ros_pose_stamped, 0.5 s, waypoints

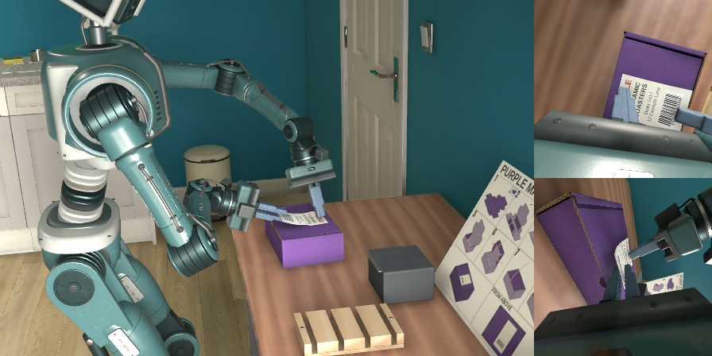R 409 16 852, 94 4 -34, 34 2 94, 8. L 507 17 847, 14 -38 -91, -99 -10 -11, 0. Base. Camera 152 -1653 1520, 13 94 -32, 99 -15 -5
right_pose: {position: {x: 0.4088, y: 0.0159, z: 0.8520}, orientation: {x: 0.566, y: 0.593, z: 0.415, w: 0.395}}
right_gripper: {position: 0.0077}
left_pose: {position: {x: 0.5065, y: 0.0165, z: 0.8471}, orientation: {x: 0.717, y: -0.665, z: 0.186, w: 0.092}}
left_gripper: {position: 0.0000}
base: {forward: 0.0000, left: 0.0000, turn_left: 0.000}

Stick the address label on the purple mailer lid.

right_pose: {position: {x: 0.3981, y: -0.0313, z: 0.8600}, orientation: {x: 0.519, y: 0.644, z: 0.440, w: 0.349}}
right_gripper: {position: 0.0000}
left_pose: {position: {x: 0.5064, y: 0.0177, z: 0.8426}, orientation: {x: 0.718, y: -0.665, z: 0.184, w: 0.091}}
base: {forward: -0.0001, left: 0.0000, turn_left: 0.000}
